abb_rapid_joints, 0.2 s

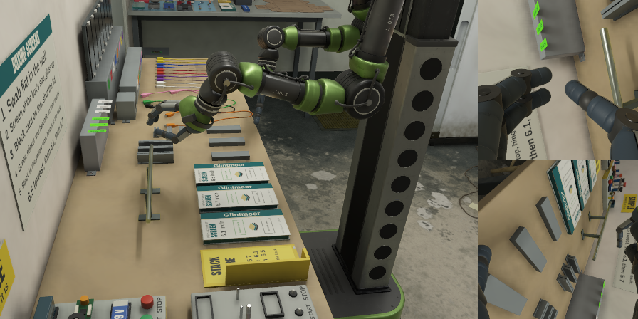R joints -4 -33 126 19 -82 -62, 318 -58 911, 36 81 -47, 20 43 88, 126, tips 0 -75 146, 12 75 146, -12 74 147. L joints 5 1 107 10 -86 -35, 613 177 964, 79 -43 -44, -35 29 -89, 12, tips 0 15 146, 12 -15 147, -12 -14 147. Torso joints 692. Base. Camera 590 1213 1463, -15 -85 -50, -99 15 5
T_ROB_R: MoveAbsJ [-4.3,-33.2,126.0,19.5,-82.5,-62.1], vmax, fine, tool0;
T_ROB_R: g_MoveTo 126.1;
T_ROB_R: Set_thumb [0.0,-75.2,145.5];
T_ROB_R: Set_index [11.5,74.6,146.4];
T_ROB_R: Set_middle [-11.5,73.9,146.6];
T_ROB_L: MoveAbsJ [4.7,0.9,106.6,9.9,-85.5,-35.3], vmax, fine, tool0;
T_ROB_L: g_MoveTo 12.5;
T_ROB_L: Set_thumb [0.0,15.2,145.7];
T_ROB_L: Set_index [11.5,-14.6,146.6];
T_ROB_L: Set_middle [-11.5,-14.1,146.9];
Set_torso [691.9];
Set_base [0.0,0.0,0.0];

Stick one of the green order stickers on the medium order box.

T_ROB_R: MoveAbsJ [-4.3,-33.1,126.0,19.5,-82.5,-62.1], vmax, fine, tool0;
T_ROB_R: Set_thumb [0.0,-74.8,145.3];
T_ROB_R: Set_index [11.5,74.5,146.5];
T_ROB_R: Set_middle [-11.5,73.6,146.2];
T_ROB_L: MoveAbsJ [-1.5,2.5,102.0,8.8,-76.9,-19.6], vmax, fine, tool0;
T_ROB_L: g_MoveTo 12.8;
T_ROB_L: Set_thumb [0.0,15.9,146.1];
T_ROB_L: Set_index [11.5,-14.8,146.7];
T_ROB_L: Set_middle [-11.5,-14.2,147.0];
